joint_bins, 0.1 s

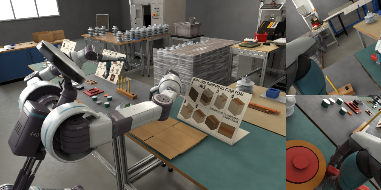R joints 118 2 -76 44 109 -81 -71, 869 173 38, 0 0 -100, -34 94 -1, 16, tips 21 41 153, 33 78 154, 9 78 154. L joints 88 82 -30 119 72 -64 38, 706 420 264, 28 -13 -95, -96 0 -28, 119, tips 21 45 130, 30 -159 130, 6 -160 131. Torso joints 289. Base. Camera -160 -989 796, 56 72 -41, 77 -63 -5

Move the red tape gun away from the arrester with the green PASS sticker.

128 139 130 151 122 139 134 3 128 128 128 128 128 128 128 128 128 128 128 128 129 128 127 129 255 128 128 128 128 128 128 128 128 128 128 128 128 128
